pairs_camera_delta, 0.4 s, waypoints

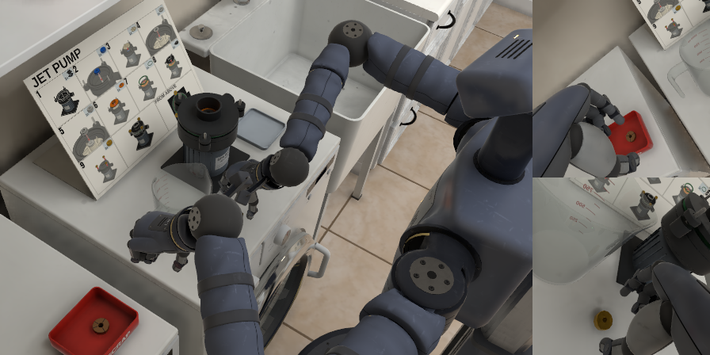R -62 56 1287, -11 66 75, -71 -58 41, 40, tips 15 9 124, 15 84 125, 6 44 74, -9 40 65, -21 39 59. L -171 131 987, -11 65 75, 87 43 -25, 25, tips 14 -19 125, 15 -74 125, 7 -43 74, -10 -40 66, -22 -39 60. Base. Camera 1059, 11 -65 -75

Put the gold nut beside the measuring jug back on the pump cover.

R: position x=-2 y=+19 z=+20 grip=-13 thumb thumb_x=+0 thumb_y=+7 thumb_z=+0 index index_x=+0 index_y=-10 index_z=+0 middle middle_x=+0 middle_y=+0 middle_z=+1 ring ring_x=+0 ring_y=+0 ring_z=+1 little little_x=+0 little_y=+0 little_z=+1 | L: position x=+0 y=+0 z=+0 grip=+1 thumb thumb_x=+0 thumb_y=+0 thumb_z=+0 middle middle_x=+0 middle_y=+0 middle_z=+0 ring ring_x=+0 ring_y=+0 ring_z=+0 little little_x=+0 little_y=+0 little_z=+0 | base forward=+0 left=+0 turn_left=+0.0
